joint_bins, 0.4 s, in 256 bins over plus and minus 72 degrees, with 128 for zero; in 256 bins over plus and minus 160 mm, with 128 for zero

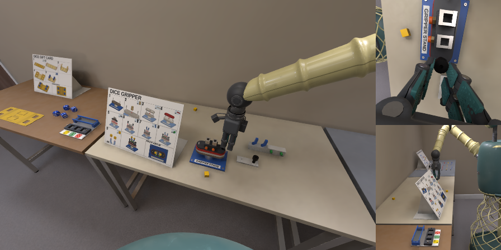R joints 140 32 40 125 -62 -56 -1, 583 -127 133, 0 0 -100, 92 -40 0, 24. Torso joints 598. Base. Camera 135 7 606, 76 7 -65, 9 -100 0

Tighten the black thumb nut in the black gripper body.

138 114 115 130 142 143 206 44 128 128 128 128
